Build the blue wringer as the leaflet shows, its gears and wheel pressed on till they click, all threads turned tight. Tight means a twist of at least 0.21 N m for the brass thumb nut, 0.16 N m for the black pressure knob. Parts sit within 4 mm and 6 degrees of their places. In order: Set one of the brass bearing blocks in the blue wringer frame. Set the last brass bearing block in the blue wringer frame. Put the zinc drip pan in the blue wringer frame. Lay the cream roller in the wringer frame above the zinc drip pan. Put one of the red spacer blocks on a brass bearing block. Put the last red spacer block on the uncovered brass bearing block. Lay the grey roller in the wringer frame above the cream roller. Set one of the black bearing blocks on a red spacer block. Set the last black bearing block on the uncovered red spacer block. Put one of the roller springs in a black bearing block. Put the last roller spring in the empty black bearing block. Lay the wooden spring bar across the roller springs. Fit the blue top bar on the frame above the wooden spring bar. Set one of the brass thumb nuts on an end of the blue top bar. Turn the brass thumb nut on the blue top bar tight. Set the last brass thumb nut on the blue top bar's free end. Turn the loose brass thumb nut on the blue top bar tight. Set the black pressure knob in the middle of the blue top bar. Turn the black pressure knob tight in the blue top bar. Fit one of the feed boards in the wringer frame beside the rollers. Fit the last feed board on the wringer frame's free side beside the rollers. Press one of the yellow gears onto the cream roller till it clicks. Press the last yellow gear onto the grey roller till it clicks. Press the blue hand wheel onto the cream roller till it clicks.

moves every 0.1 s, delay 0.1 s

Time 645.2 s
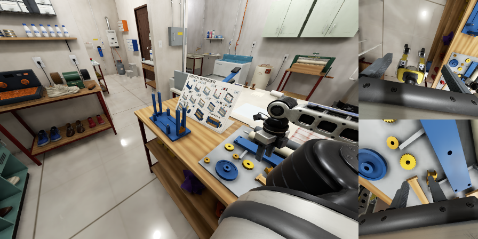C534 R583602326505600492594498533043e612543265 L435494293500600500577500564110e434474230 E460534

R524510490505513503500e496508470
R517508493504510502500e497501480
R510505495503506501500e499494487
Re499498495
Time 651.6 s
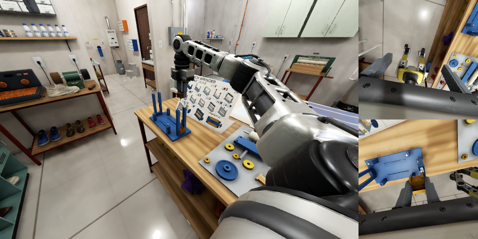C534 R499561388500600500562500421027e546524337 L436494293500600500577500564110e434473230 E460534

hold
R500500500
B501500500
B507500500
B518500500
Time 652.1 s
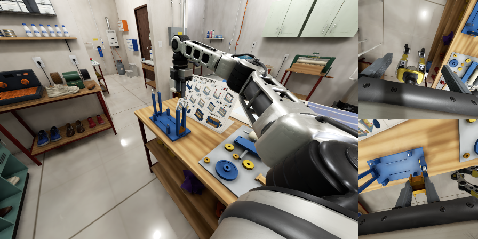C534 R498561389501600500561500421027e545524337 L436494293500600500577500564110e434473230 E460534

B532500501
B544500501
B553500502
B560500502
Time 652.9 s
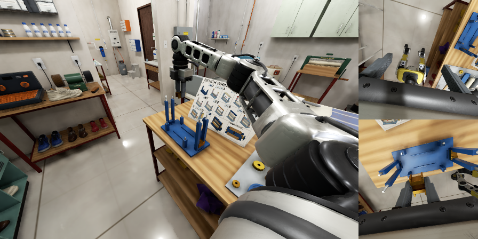C534 R498561389501600500561500421027e545524337 L435494293500600500577500564110e434473230 E460534

B549500501
B539500501
B527500501
B513500501
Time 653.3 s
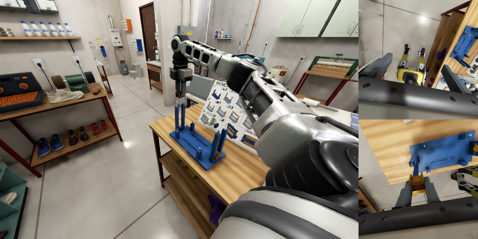C534 R499561389501600500561500421027e545524336 L435494293500600500577500564110e434473229 E460534

hold
hold
hold
hold
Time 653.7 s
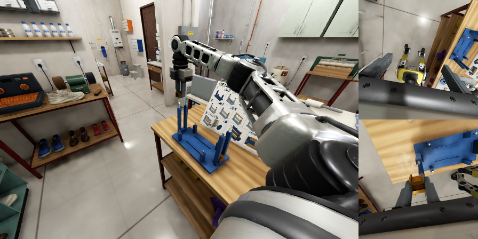C534 R498561389501600500561500421027e545524337 L436494293500600500577500564110e434474230 E460534

hold
hold
R501500499
R504505500500501501500
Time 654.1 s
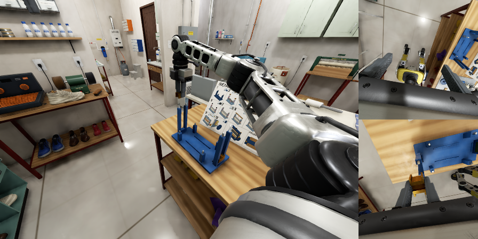C534 R498561389501600500561500421027e545524337 L436494293500600500577500564110e434474230 E460534

R508511500
R508514500499501501500
R504513499
R501513500
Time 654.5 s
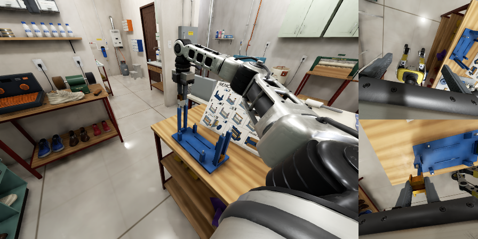C534 R501565389499600500560500420027e548526337 L435494293500600500577500564110e434473230 E460534

R500513500
R500513500
R500513500
R500514500
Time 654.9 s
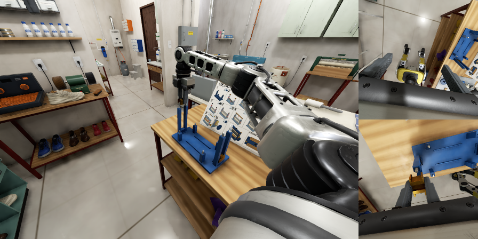C534 R501571389499600499560500420027e550529337 L435494293500600500577500564110e434473230 E460534

R500513500
R500513500
R500513500
R500515500
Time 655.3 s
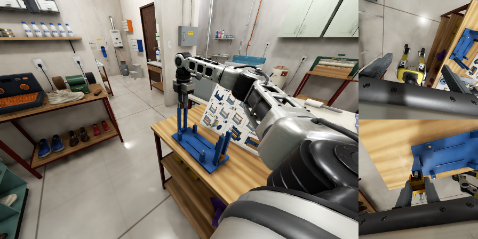C534 R501576389499600499560500420027e550531337 L435494293500600500577500564110e434474230 E460534

R500515500
R500510500502500498500
R500504501504500495500
R500500501506500492500
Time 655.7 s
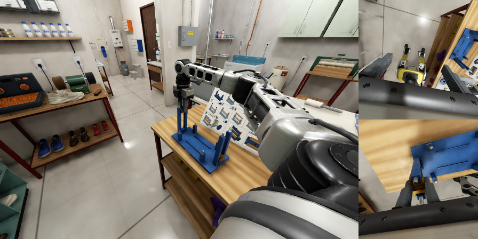C534 R501582389500600500560500420027e551534337 L436494293500600500577500564110e434473230 E460534

R500499501508500490500
R500499501509500489500
R500499501509500488500e492494501
R500499501509500488500
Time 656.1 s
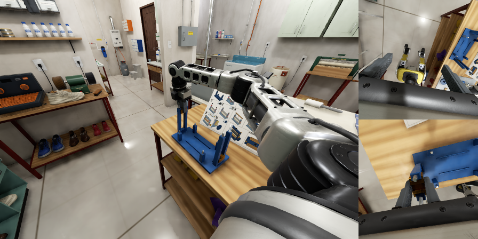C534 R501583389514598511560500420027e549533337 L436494293500600500577500564110e434473230 E460534

R500499501509500488500
R500499501509500489500
R500499501509500488500
R500499501509500488500
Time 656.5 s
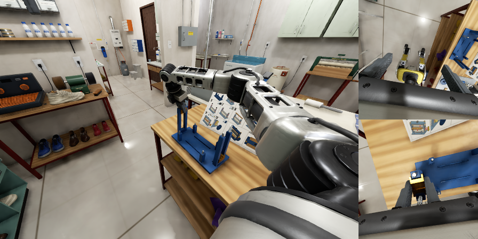C534 R502582389531592523560500420027e546532338 L436494293500600500577500564110e434473230 E460534

R501499501509500488500
R500499501509500488500
R500499501509500488500
R500499501509500488500
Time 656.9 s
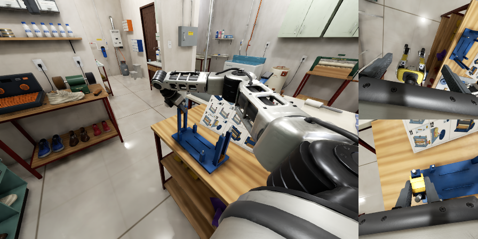C534 R502582389546582535560500420027e541532338 L436494293500600500577500564110e434473230 E460534

R500499501509500488500e486500500
R500499501509500488500
R500499501509500489500
R500500501508500490500
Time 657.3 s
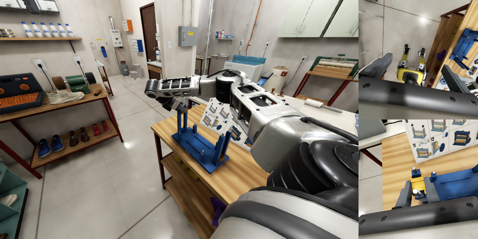C534 R502582390559567544560500420027e535532338 L435494293500600500577500564110e434474230 E460534

R500500501507500491500
R500502501
R500505501500500500500
R500510501
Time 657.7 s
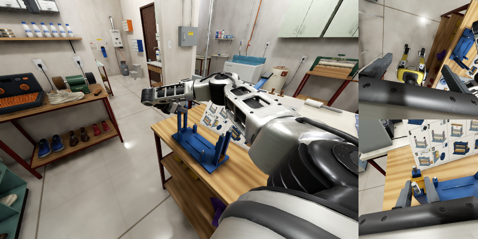C534 R503582390567555550560500420027e532534338 L436494293500600500577500564110e434473230 E460534

R500515501499500502500
R500520501e498506500
R500522501e495508500
R500523500e494510500
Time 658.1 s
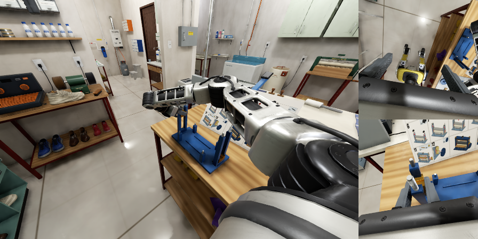C534 R503587390566557549560500420027e531536338 L435494293500600500577500564110e434474230 E460534

R500524500
R499524500
R499523501
R500523501
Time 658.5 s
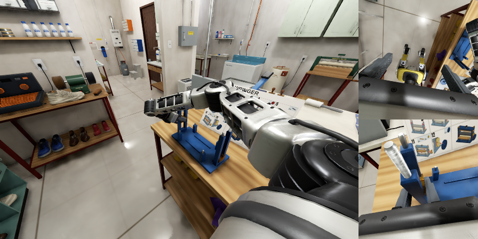C534 R503597390566557549560500420027e529540337 L435493293500600500577500564110e434474230 E460534

R500523501
R500519500
R500515500
R500511500
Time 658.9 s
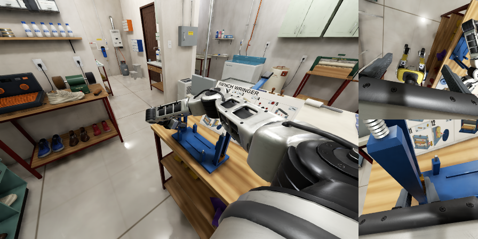C534 R503606390566557549560500420027e527545337 L436493293500600500577500564110e434474230 E460534

R499508501
R499505501
hold
hold
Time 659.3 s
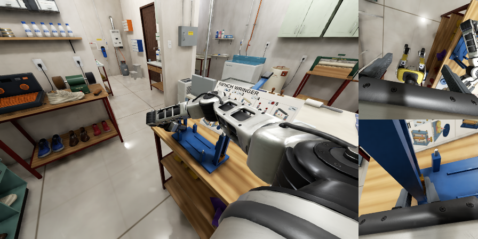C534 R503610390566557549560500420027e526547336 L436493293500600500577500564110e434474230 E460534

R500500501500500500500 Le505498499
hold
hold
hold
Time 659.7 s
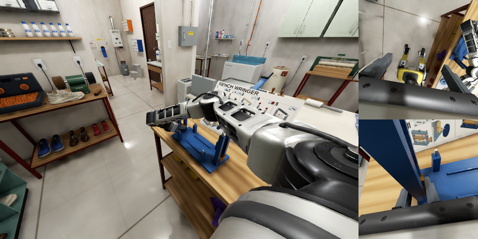C534 R503610390566557549560500420027e526547336 L435493293500600500577500564110e435473230 E460534

R500501501500500500507
hold
R499500500
R495496496
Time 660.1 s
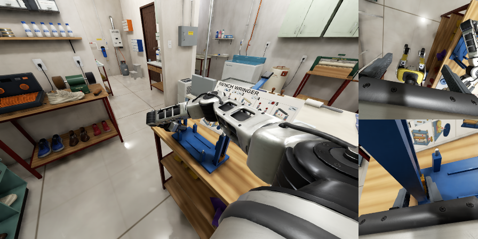C534 R503610390566557549560500420034e526547336 L435493293500600500577500564110e435473230 E460534

R490492492
R486486488
R484481487
R487471489499500500500
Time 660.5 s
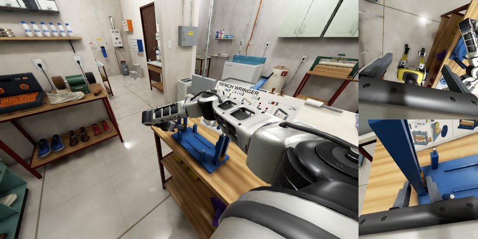C534 R498606386566557549560500420034e525546336 L436493293500600500577500564110e435473230 E460534

R491461493
R494453496e505474502
R496451497500500500500e502466501 Le499498498
R497449497e501458499
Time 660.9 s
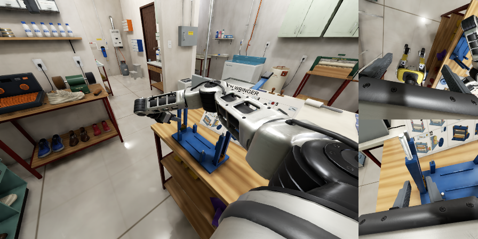C534 R494589383565558549560500420034e525539337 L436494293500600500577500564110e435473230 E460534

R497449497e498457496
R497451498e497457493
R497456498e497466493
R497465498e498479495
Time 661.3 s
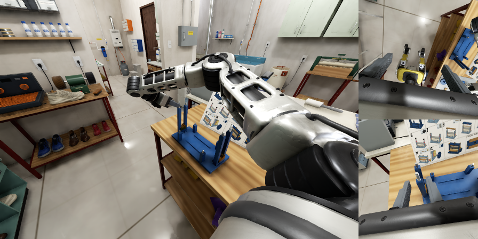C534 R493567383565558549560500420034e525521335 L436493293500600500577500564110e435473230 E460534

R498477499e500487496
R500488500e500493498
Re500499500
hold
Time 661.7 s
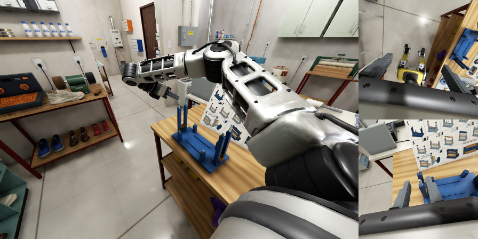C534 R492559382565558549560500420034e524514334 L435493293500600500577500564110e435473230 E460534

hold
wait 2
R500501499
hold
hold
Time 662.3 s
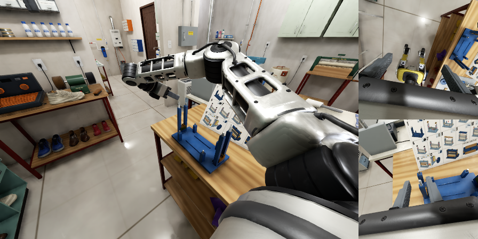C534 R492559382566557549560500420034e524514334 L436493293500600500577500564110e435473230 E460534

hold
B499500500
B493500500
B484500500
B474500500
